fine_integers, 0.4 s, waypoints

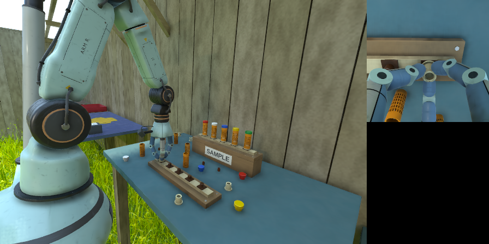R 299 25 51, 0 0 -100, 49 87 0, 11, tips 0 -12 145, 14 6 145, -11 9 145. Base. Camera -57 -517 346, 64 74 -22, 76 -65 2
29870,2518,5143,-8037,-30350,61,1107,0,-1167,14474,1373,582,14547,-1109,860,14466,0,0,0

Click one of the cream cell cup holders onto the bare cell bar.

29765,2525,4343,-8027,-30304,79,1808,0,1030,13082,-1827,-1018,12147,1791,-1040,12166,4,-1,0
